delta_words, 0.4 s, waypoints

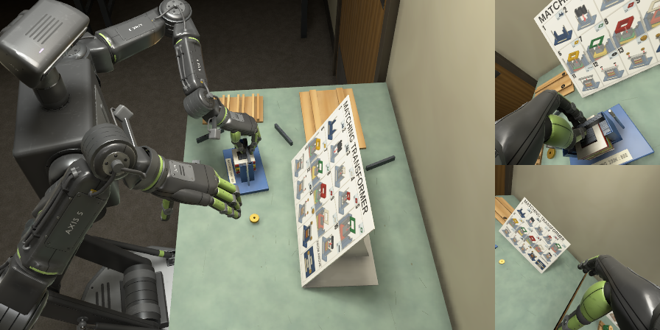R -130 735 522, 0 100 0, 98 0 22, 96, tips 15 -12 123, 21 106 124, 4 106 125, -13 107 122, -28 104 102. L -73 1136 1009, 5 100 -4, -97 4 -23, 3, tips 16 -36 125, 24 -54 126, 7 -56 125, -10 -43 56, -22 -42 51. Base. Camera 1234, -5 77 64, 100 6 0

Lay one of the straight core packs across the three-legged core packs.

R tipaway 0t500500500i500500500 L right 0 open 10t500506500i500494500m500494500r500500501l501500501 B500500500
